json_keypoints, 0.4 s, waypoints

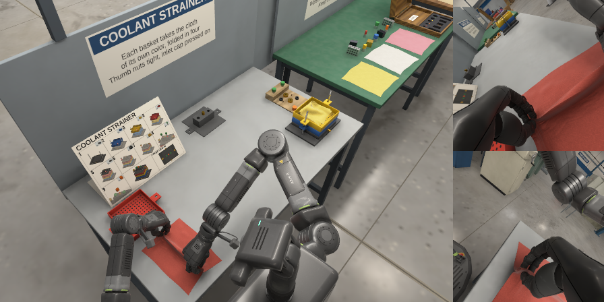R 307 19 43, 0 3 -100, -1 100 3, 0, tips 17 42 122, 24 57 124, 6 57 124, -10 43 56, -22 42 51. L 510 24 33, 0 -2 -100, -1 100 -2, 0, tips 16 -43 122, 24 -56 124, 6 -56 124, -10 -43 56, -22 -42 51. Base. Camera -78 285 1188, 45 -48 -75, -72 -69 0
{"right": {"points": [307.1, 15.5, 162.6, 307.4, 8.9, 42.4, 307.1, 28.9, 43.0], "thumb": [16.7, 42.0, 122.1], "index": [23.7, 56.9, 124.3], "middle": [6.1, 56.7, 124.0], "ring": [-10.4, 43.1, 55.6], "little": [-22.0, 41.6, 51.0]}, "left": {"points": [510.1, 26.5, 152.8, 510.0, 34.4, 32.7, 510.2, 14.4, 33.0], "thumb": [16.2, -42.9, 122.0], "index": [23.7, -56.4, 124.5], "middle": [6.1, -55.8, 123.9], "ring": [-10.5, -43.0, 55.7], "little": [-22.0, -42.0, 51.1]}, "base": [0.0, 0.0, 0.000]}

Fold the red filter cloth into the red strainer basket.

{"right": {"points": [307.9, 19.0, 173.9, 307.8, 12.0, 53.7, 307.5, 32.0, 54.2], "thumb": [17.1, 51.2, 118.7], "index": [22.5, 50.9, 122.2], "middle": [5.4, 52.1, 121.2], "ring": [-10.6, 43.4, 55.4], "little": [-21.4, 41.2, 50.8]}, "left": {"points": [510.7, 31.4, 171.6, 511.1, 38.8, 51.4, 511.3, 18.3, 51.9], "thumb": [17.1, -52.4, 118.2], "index": [22.5, -51.3, 122.7], "middle": [5.4, -51.6, 121.7], "ring": [-10.2, -42.8, 55.7], "little": [-21.3, -41.1, 51.8]}, "base": [0.0, -0.4, 0.000]}
